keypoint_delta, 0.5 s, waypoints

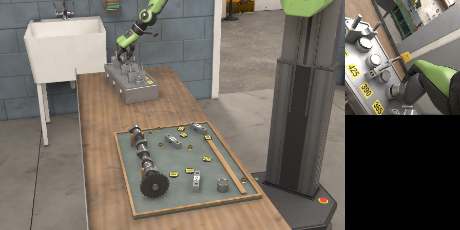R -237 578 1846, -22 93 29, -81 -1 -59, 16, tips 16 26 124, 15 67 125, 7 45 62, -10 43 56. Base. Camera 1562, -1 43 90, 100 1 0

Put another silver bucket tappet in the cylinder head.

R503503501484499490507498510t502517495i502484495m500500500r500500500 B500500500
